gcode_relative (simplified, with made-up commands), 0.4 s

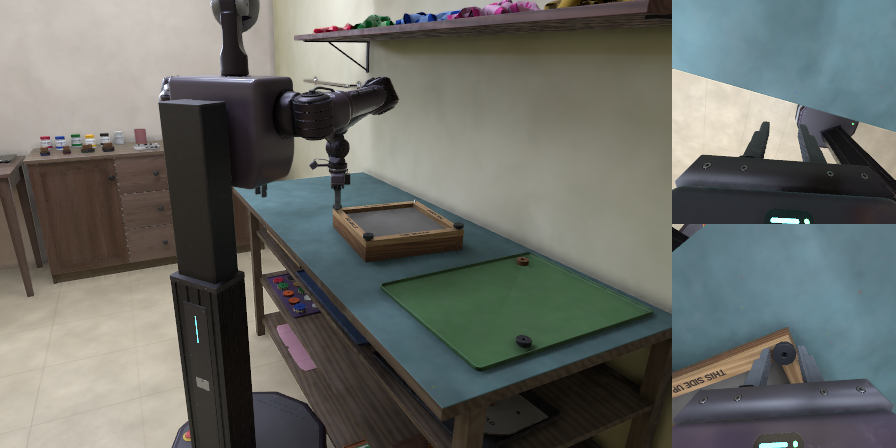R 516 -53 93, 0 0 -100, 88 48 0, 38. L 434 233 118, 0 0 -100, -44 -90 0, 40. Base. Camera -944 -839 608, 83 45 -34, 48 -88 0

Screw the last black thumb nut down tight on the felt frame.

T1 G91 G1 X-35.6 Y-55.2 Z18.6 A-0.1 B-0.1 C-1.5 S44.9
T2 G91 G1 X-0.2 Y-0.2 Z0.1
